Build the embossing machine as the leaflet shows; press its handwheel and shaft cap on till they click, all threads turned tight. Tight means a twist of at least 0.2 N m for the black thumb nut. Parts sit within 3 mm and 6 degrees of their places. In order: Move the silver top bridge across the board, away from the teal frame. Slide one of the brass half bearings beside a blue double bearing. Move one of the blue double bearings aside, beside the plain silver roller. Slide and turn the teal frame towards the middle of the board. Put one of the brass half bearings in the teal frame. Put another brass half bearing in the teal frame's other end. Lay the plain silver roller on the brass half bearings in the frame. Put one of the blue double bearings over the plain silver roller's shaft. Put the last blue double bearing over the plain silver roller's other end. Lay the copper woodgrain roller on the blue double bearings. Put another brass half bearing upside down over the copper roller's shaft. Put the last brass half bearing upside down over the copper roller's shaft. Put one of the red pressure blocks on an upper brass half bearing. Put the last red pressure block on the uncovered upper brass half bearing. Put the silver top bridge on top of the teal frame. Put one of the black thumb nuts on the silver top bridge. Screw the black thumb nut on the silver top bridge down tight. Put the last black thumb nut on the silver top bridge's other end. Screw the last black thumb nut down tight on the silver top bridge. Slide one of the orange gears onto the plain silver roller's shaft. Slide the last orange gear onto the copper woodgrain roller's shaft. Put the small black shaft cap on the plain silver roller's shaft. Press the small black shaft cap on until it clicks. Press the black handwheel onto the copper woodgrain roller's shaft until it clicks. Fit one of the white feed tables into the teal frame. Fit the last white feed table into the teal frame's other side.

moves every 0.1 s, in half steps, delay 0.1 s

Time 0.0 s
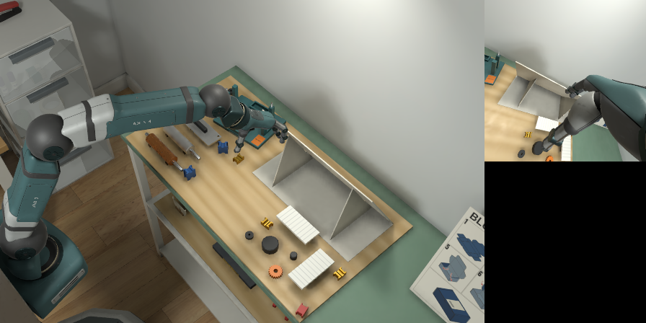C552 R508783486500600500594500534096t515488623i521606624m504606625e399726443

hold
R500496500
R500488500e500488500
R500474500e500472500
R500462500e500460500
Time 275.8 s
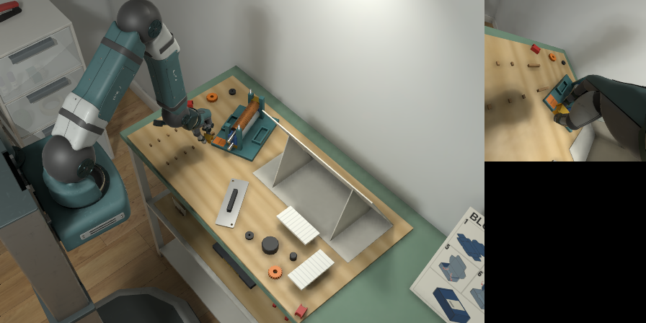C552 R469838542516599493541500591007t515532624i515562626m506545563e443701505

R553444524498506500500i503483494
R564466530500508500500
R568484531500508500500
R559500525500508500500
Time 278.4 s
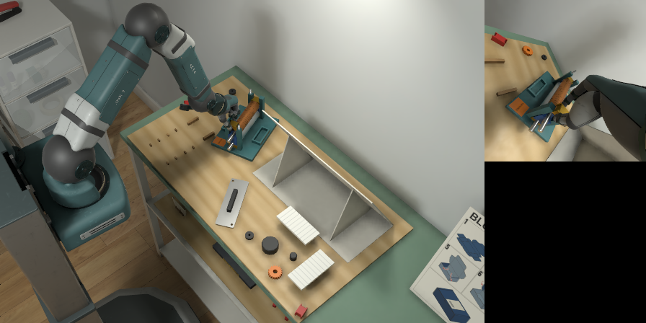C552 R488835550517598493547498588007t516531625i516562626m506545564e447701502

R499500496
hold
R500502500
R500502502
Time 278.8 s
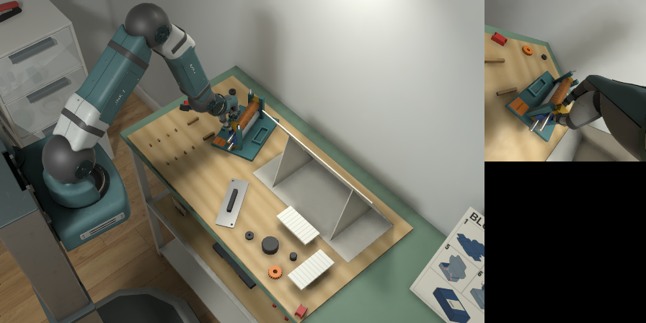C552 R488835550517598493547498588007t516531625i516562626m506545564e448701502

hold
R500502500
R500504500
hold
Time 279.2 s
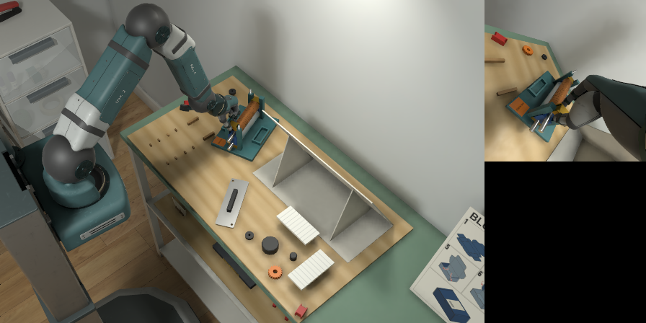C552 R488836550517598493547498588007t516531625i516562626m506545564e448702502

hold
hold
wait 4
R500506500
R500514498
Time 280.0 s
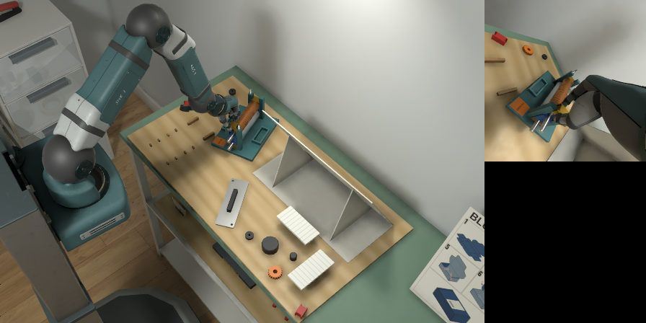C552 R488836550517598493547498588007t516531625i516562626m506545564e448702502

R500516500
R502514500
hold
hold
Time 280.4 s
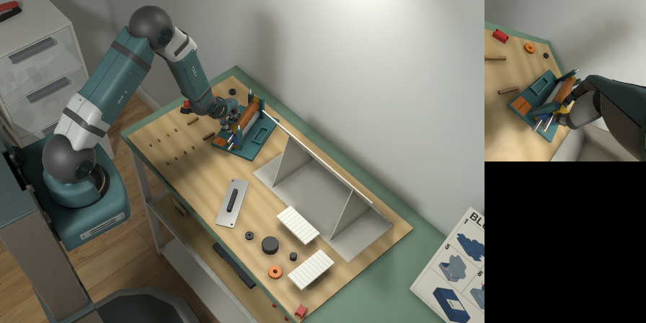C552 R488839550517598493547498588007t516531625i516562626m506545564e449705504

R500500500
hold
hold
Rt500506498i501493498
Rt500502499i500498499
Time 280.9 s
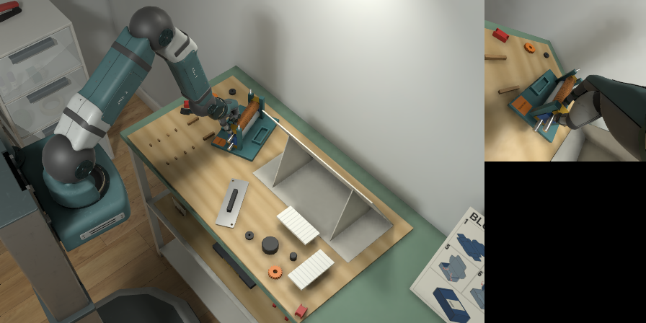C552 R488839550517598493547498588007t516531625i516562626m506545564e449705504

Rt500499500i500501500
Rt500497500i500503500
Rt500495500i500505500
Rt500493500i500508499m500500503
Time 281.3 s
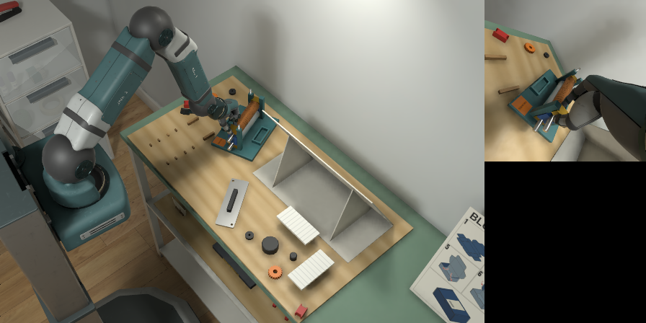C552 R488839550517598493547498588011t516529625i516565626m506545564e449705504

Rt499496500i499505499m500499506
Rt499499500i499501500m500500506
Ri500499500m500500506
Rm500499504
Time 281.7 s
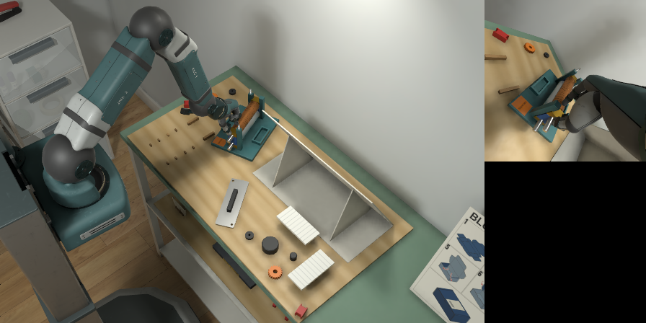C552 R488839550517598493547498588018t515524625i515570626m506544570e449705504

Rm500499504
Rm500500502
Rm500500501
R498498500
R498484500
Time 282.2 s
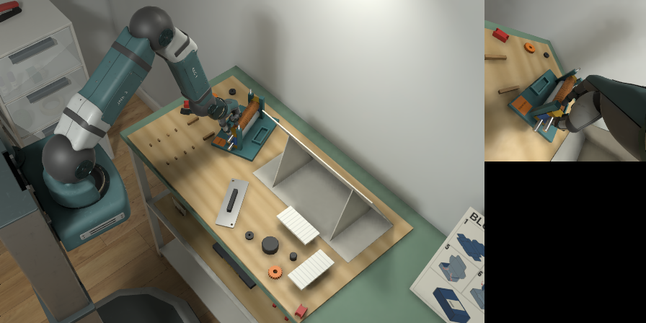C552 R488839550517598493547498588017t515524625i515569625m506544574e449705504

R498470502500498500500
R493464509500496498500
R483470519500492498500
R467486536498488498500
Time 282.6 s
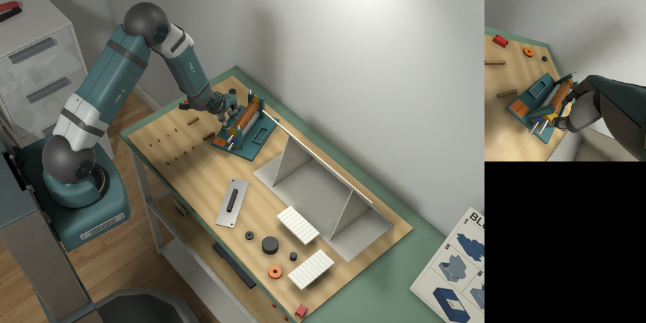C552 R487834552518598493545498589017t515524625i515569625m506543574e447701502

R456504552498484498500t500499500i500501500
R447520561498480498500
R440528569500478498500
R437532571499476496500
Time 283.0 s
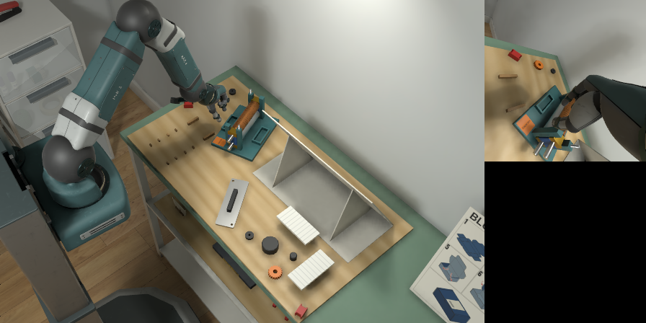C552 R478835563520598494533499594018t515524625i516570626m506543574e442702507

R435534574499476496500
R435534572500478498500
R435534572500478498500
R435534572500478498500
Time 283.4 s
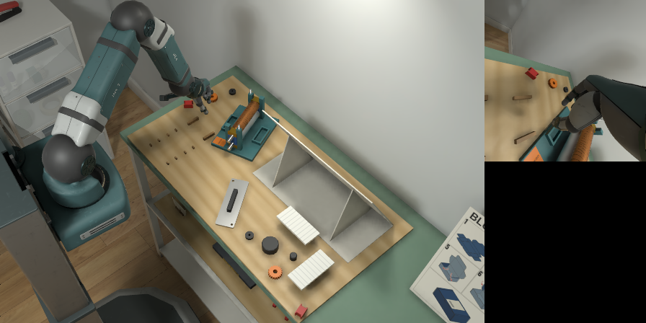C552 R466842578523597497517499598018t515524625i516570626m506543574e436710516

R435532572500480498500
R437530569500480498500
R440530565500482498500
R450526555502484498500
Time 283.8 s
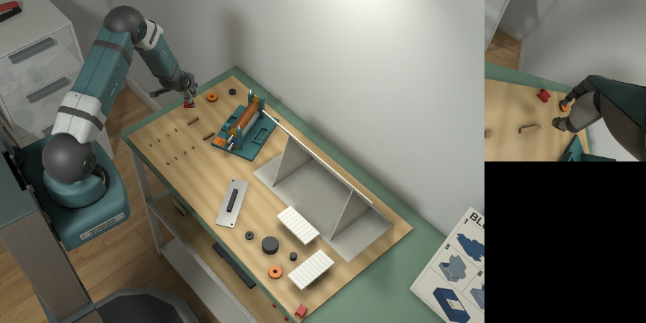C552 R453849593525597499502500600018t515524625i516570626m506543574e429719524

R461520543502488498500
R476510526
R489504510500498500500
hold
